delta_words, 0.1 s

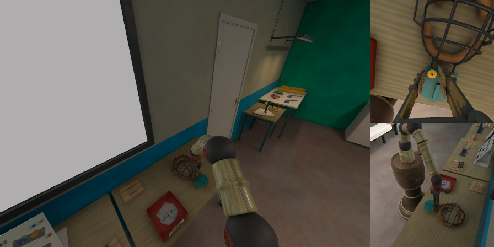R 73 863 626, 0 100 0, 51 0 86, 37. Base. Camera 1770, 0 51 86, 100 0 0

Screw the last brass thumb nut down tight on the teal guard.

R up 19 tipaway 0 open 33 B500500500
